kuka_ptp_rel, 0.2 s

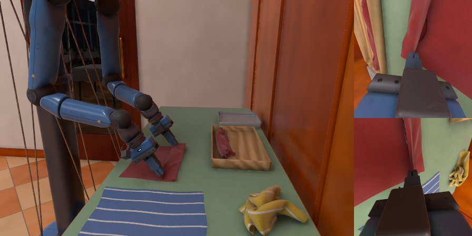R joints 9 -24 107 7 -48 -102, 402 -247 28, 58 0 -81, 81 0 58, 2. L joints -45 -9 95 -28 -63 -37, 418 4 31, 58 0 -81, -81 0 -58, 2. Torso joints 728. Base. Camera 568 -1043 468, -12 95 -29, 99 13 -1

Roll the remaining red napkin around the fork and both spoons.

R: PTP_REL {A1 -0.11, A2 -0.39, A3 -0.33, A4 -0.09, A5 1.39, A6 -0.07}
R: GRIP(3.7)
L: PTP_REL {A1 -0.07, A2 -0.09, A3 -0.25, A4 -0.14, A5 0.42, A6 0.34}
L: GRIP(4.9)
